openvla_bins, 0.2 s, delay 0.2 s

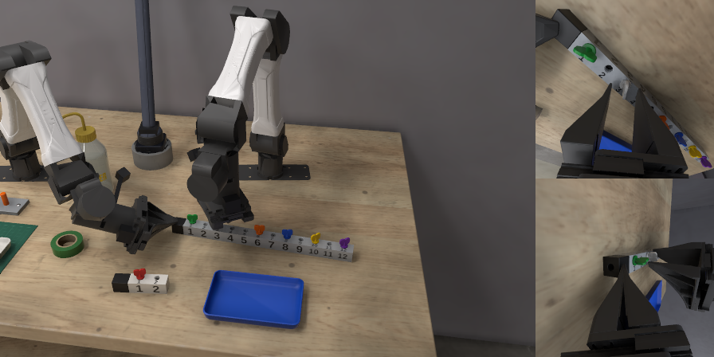R -201 86 1066, 87 28 42, 46 -78 -43, 0. L -101 86 1047, -1 83 56, 92 -21 34, 33. Camera 710, 1 -82 -57

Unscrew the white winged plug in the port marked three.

128 128 128 128 128 128 0 128 128 128 128 128 128 0
